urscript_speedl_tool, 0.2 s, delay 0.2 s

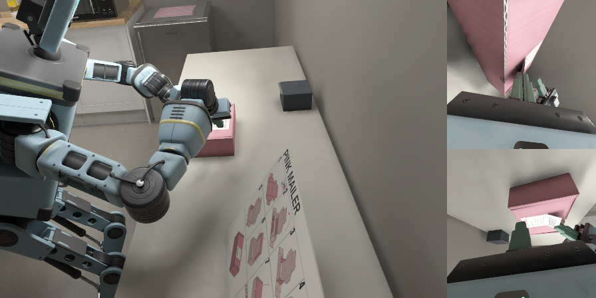R -63 566 952, 19 80 56, -98 13 15, 0. L -149 606 1073, 71 39 -59, 47 -88 -2, 0. Base. Camera 1537, -5 57 82, 100 9 0

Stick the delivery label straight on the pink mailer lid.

speedl(in_tool([-0.105, 0.034, 0.150, 0.00, 0.00, 0.00]), a=5) # right
rq_move(254) # right
speedl(in_tool([0.001, 0.001, -0.001, 0.00, 0.00, 0.00]), a=5) # left
rq_move(255) # left
set_base([0.000, 0.000, 0.00])
